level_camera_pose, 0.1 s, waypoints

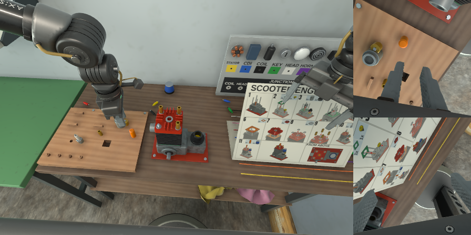R 358 341 287, 0 100 0, 62 0 -79, 110. L -190 455 344, 1 100 0, 17 0 -99, 26. Base. Camera 607, 0 79 61, 100 0 0
R590585322500600500562500421110 L452614336501600500517500401026 B500500500

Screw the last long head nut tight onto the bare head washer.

R589585322500600500562500421110 L437622340500600500540500409026
